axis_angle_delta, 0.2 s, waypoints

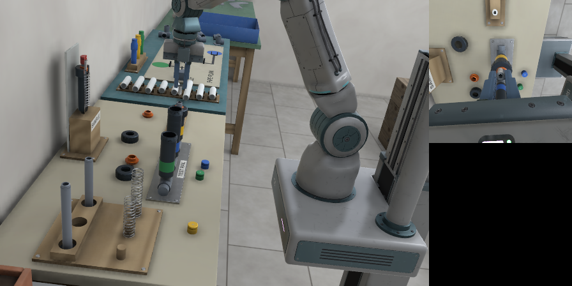R 461 -249 1033, 0 0 -100, -100 -7 0, 14. Camera 390 1003 1469, -3 -90 -44, -99 -2 12

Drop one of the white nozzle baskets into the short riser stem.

position: 0.0 2.0 -0.4; rotation: 0.00 -0.05 1.00 1.2; gripper: 1.1
